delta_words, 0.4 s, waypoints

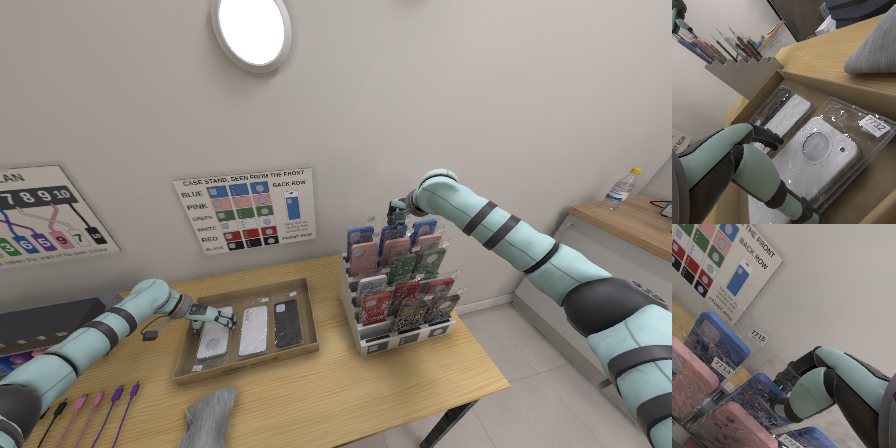R 162 369 517, -5 99 11, -23 -12 97, 6, tips 13 26 104, 20 45 105, 5 45 105. L -364 645 370, 3 100 0, -97 3 -23, 81, tips 13 10 103, 18 -89 104, 3 -91 104. Base. Head 6 32. Camera 675, 0 57 82, 100 0 0

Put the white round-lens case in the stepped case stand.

R right 0 close 6t500503499i500498499m500499499 L right 0 close 7t500491502i500507502m500505501 B500500500 E500501
